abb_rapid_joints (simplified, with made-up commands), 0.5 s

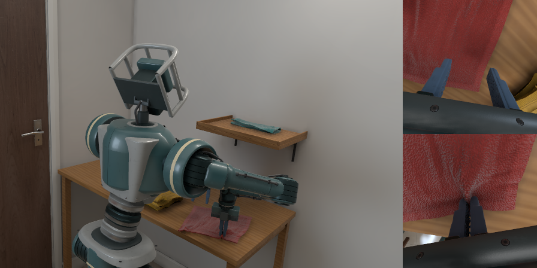R joints 74 39 -105 110 -110 72 48, 372 -135 23, -2 0 -100, 47 -88 -1, 4. L joints 79 22 -95 98 79 -82 -76, 424 43 92, 0 0 -100, -46 89 0, 55. Torso joints 409. Base. Camera -679 -835 754, 75 62 -24, 65 -76 8
T_ROB_R: MoveAbsJ [74.1,38.6,-104.5,110.4,-109.8,72.2,48.4], v10, fine, tool0;
T_ROB_R: g_MoveTo 3.8;
T_ROB_L: MoveAbsJ [78.8,22.2,-95.2,97.7,78.5,-82.2,-75.5], v10, fine, tool0;
T_ROB_L: g_MoveTo 55.0;
Set_torso [409.2];
Set_base [0.0,0.0,0.0];

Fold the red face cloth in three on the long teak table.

T_ROB_R: MoveAbsJ [74.1,38.7,-104.5,110.5,-109.8,72.1,48.2], v10, fine, tool0;
T_ROB_R: g_MoveTo 0.0;
T_ROB_L: MoveAbsJ [77.5,10.1,-93.8,72.6,79.8,-81.1,-89.3], v300, fine, tool0;
Set_base [-0.1,0.0,0.0];
